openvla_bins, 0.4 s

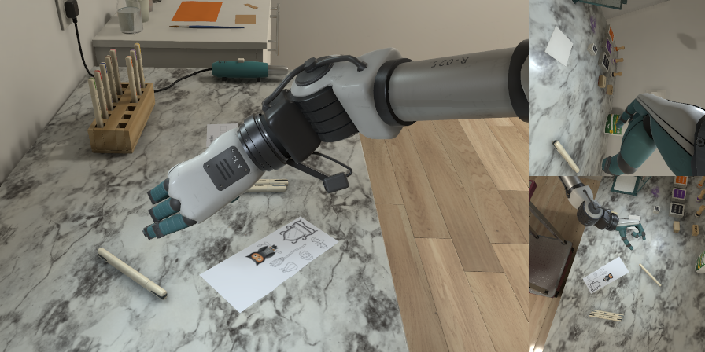R -109 47 633, -57 32 76, -62 43 -65, 36, tips 15 12 124, 15 82 125, 7 44 74, -10 40 66. Camera 575, 0 -83 -56

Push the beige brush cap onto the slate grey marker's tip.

done
